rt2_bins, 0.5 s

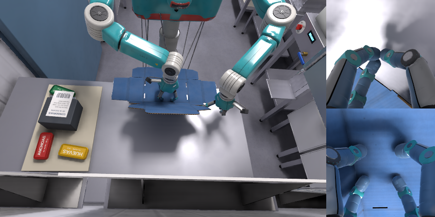R 468 -53 915, 0 1 -100, -65 76 1, 49, tips 0 -31 123, 31 0 123, 0 32 123, -30 0 123. L 561 184 936, 1 19 -98, 100 -9 0, 4, tips 0 8 123, 9 0 124, 0 -9 124, -99 0 106. Base. Camera 905 -158 1649, -44 10 -89, 6 99 8

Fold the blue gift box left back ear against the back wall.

0 128 128 128 128 128 128 160 128 128 128 127 128 129 128 129 128 128 128 129 71 123 141 124 129 177 249 128 128 128 128 128 128 128 128 128 128 128 128 128 128 128
